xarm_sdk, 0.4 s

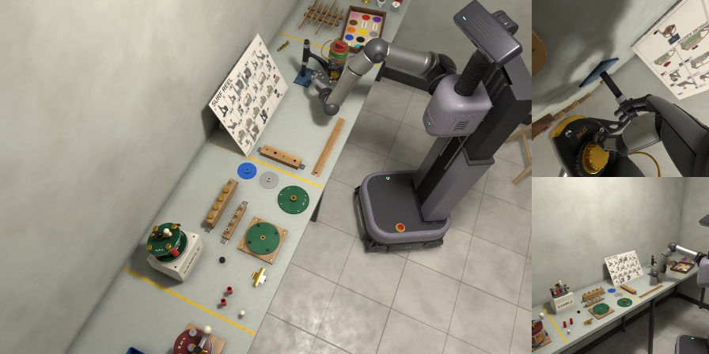R 469 -335 110, -50 -86 0, 86 -50 -8, 41, tips 26 12 104, 20 65 105, 6 66 105, -8 34 55. Base. Camera 829 961 1515, -4 -50 -87, -100 8 0
arm.set_servo_cartesian([469.2, -335.2, 110.0, -92.9, 85.1, 146.9])
arm.set_gripper_position(431)
arm.move_thumb(26.3, 11.9, 103.8)
arm.move_index(19.8, 65.2, 104.9)
arm.move_middle(5.6, 65.6, 104.8)
arm.move_ring(-8.3, 34.0, 55.3)
base.move(0.0, 0.0, 0.0)

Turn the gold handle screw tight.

arm.set_servo_cartesian([455.4, -328.9, 121.2, -88.9, 85.0, 151.1])
arm.set_gripper_position(338)
arm.move_thumb(9.6, 20.0, 103.8)
arm.move_index(19.8, 65.3, 104.9)
arm.move_middle(5.5, 64.9, 104.8)
arm.move_ring(-8.2, 34.0, 55.4)
base.move(0.1, 0.0, 0.0)
